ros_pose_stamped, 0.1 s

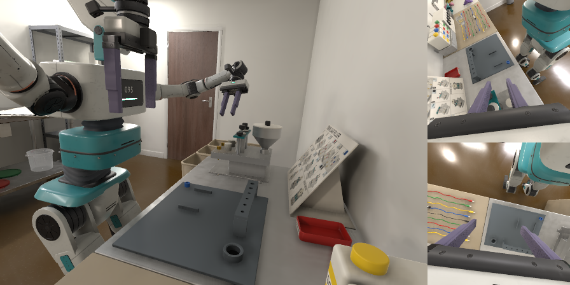R 331 -252 347, 0 0 -100, 0 100 0, 128. L 458 279 292, -8 -62 -78, -94 32 -15, 43. Base. Camera 618 -711 394, -21 95 -24, 97 22 6
right_pose: {position: {x: 0.3308, y: -0.2524, z: 0.3472}, orientation: {x: -0.001, y: -1.000, z: 0.000, w: 0.001}}
right_gripper: {position: 0.1280}
left_pose: {position: {x: 0.4584, y: 0.2786, z: 0.2921}, orientation: {x: 0.529, y: -0.782, z: 0.247, w: 0.220}}
left_gripper: {position: 0.0434}
base: {forward: 0.0000, left: 0.0000, turn_left: 0.000}

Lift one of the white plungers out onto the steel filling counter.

right_pose: {position: {x: 0.3305, y: -0.2523, z: 0.3475}, orientation: {x: 0.000, y: -1.000, z: 0.000, w: 0.000}}
left_pose: {position: {x: 0.4759, y: 0.2643, z: 0.2920}, orientation: {x: 0.560, y: -0.783, z: 0.187, w: 0.194}}
